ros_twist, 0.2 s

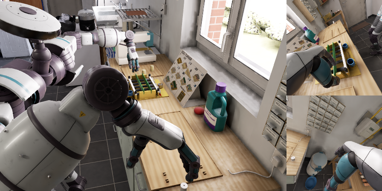R 622 -423 478, 0 0 -100, 100 0 0, 119, tips 21 -14 152, 30 130 154, 6 130 155. L 281 853 129, -1 0 -100, -62 79 0, 45, tips 22 -25 153, 30 -90 155, 6 -91 154. Base. Camera 644 -823 922, -14 84 -52, 99 17 1

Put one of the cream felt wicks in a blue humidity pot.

right_twist: {linear: {x: 0.000, y: 0.000, z: 0.000}, angular: {x: 0.00, y: 0.00, z: 0.00}}
right_gripper: {position: 0.119}
right_thumb: {thumb_x: 0.000, thumb_y: 0.000, thumb_z: 0.000}
right_index: {index_x: 0.000, index_y: 0.000, index_z: 0.000}
right_middle: {middle_x: 0.000, middle_y: 0.000, middle_z: 0.000}
left_twist: {linear: {x: 0.052, y: 0.131, z: 0.002}, angular: {x: -0.01, y: 0.00, z: 0.71}}
left_gripper: {position: 0.045}
left_thumb: {thumb_x: 0.000, thumb_y: 0.000, thumb_z: 0.000}
left_index: {index_x: 0.000, index_y: 0.000, index_z: 0.000}
left_middle: {middle_x: 0.000, middle_y: 0.000, middle_z: 0.000}
cmd_vel: {linear: {x: 0.000, y: 0.000}, angular: {z: 0.00}}
